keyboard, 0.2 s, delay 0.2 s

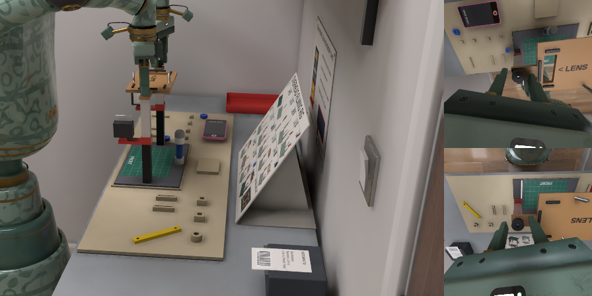R -172 463 1448, 2 100 0, -17 0 99, 44. L -160 464 1704, 2 100 0, -37 1 -93, 44. Base. Camera 741, 2 39 92, 100 -4 0

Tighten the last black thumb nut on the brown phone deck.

R> d1 k1 q26 L> d1 q25
